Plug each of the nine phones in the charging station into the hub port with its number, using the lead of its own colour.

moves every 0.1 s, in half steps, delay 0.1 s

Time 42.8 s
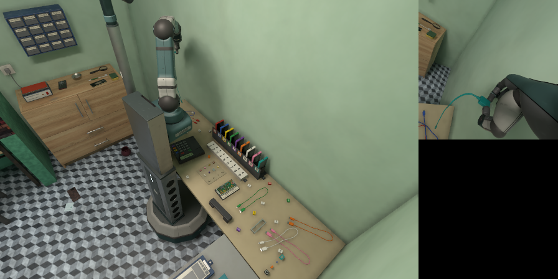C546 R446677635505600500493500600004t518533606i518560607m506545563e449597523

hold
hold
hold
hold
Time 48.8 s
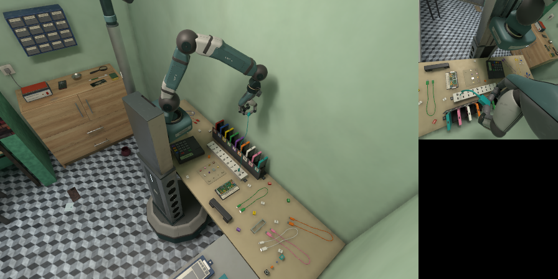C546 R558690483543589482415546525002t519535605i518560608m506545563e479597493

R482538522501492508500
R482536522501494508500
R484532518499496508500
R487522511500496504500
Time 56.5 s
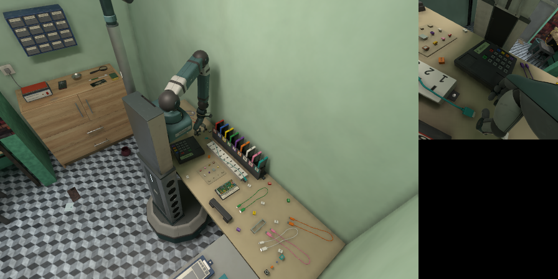C546 R491796551541591495417534455013t517527606i517567607m506543574e489651565

R498476478509562475500
R498478480512562477500
R500484482514564478500
R500486484514566480500
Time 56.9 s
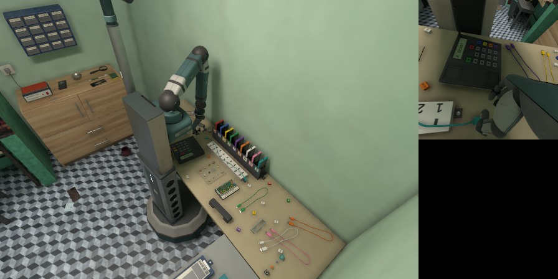C546 R491790546552583480415553499014t517526607i517567607m506543574e489643562

R502488484514568484500
R502490484517568486500
R503492486517568488500
R503492486519570490500
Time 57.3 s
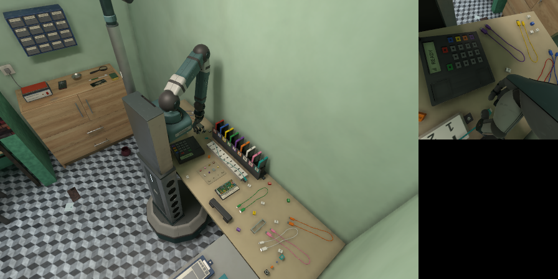C546 R491787542548580463434560545014t517526607i517567607m506543574e492640558

R505494487521572490500
R507498489521572492500
R507502491523570494500
R507506491524570496500
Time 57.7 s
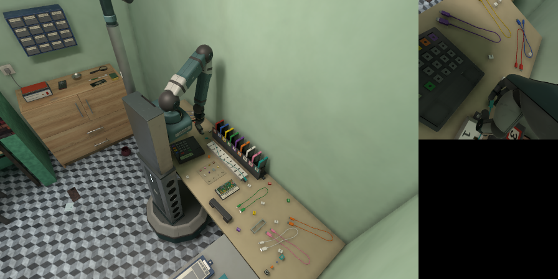C546 R491786539531583454473554580014t517526607i517567607m506543574e496640555

R509506491526572497500
R509508491526572499500
R509510493528570499500
R509512493530568501500
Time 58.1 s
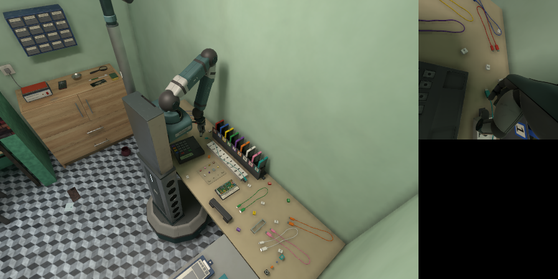C546 R492788537509591460522538590014t517526607i517567607m506543574e503644552

R511516493530568501500
R514520495532566503500
R514524499534566502500
R516526500536564502500
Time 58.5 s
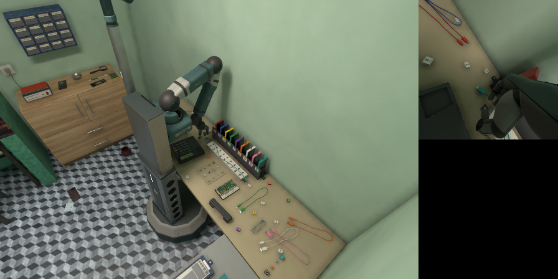C546 R494791537492598482565519573014t517526607i517567607m506543574e511655549

R516530500536558502500
R516530502534550502500
R514526503526536501500
R510518503520522498500
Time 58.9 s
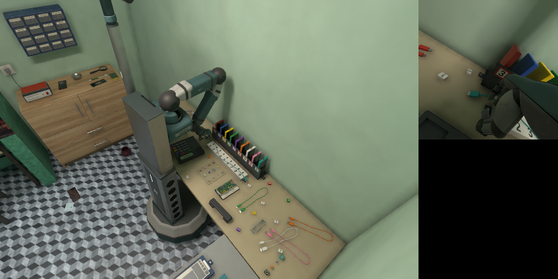C546 R497797539488598513591505541014t517526607i517567607m506543574e516671546

R506510501512512499500
R504506500506506499500
hold
hold
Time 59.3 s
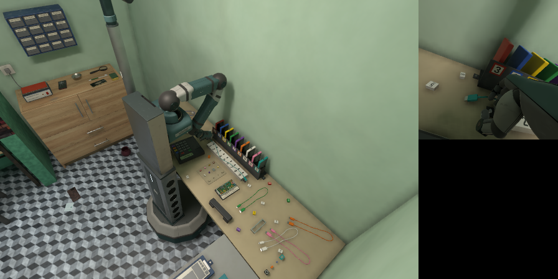C546 R499800540491597524595501531014t517526607i517567607m506543574e518677545

R500500500500500500500
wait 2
R501504514491484495500t500502499i500499500
R503510530485466492500t501504498i501496499m500500498
R504514540479456488500t500502500i500499500m500501500
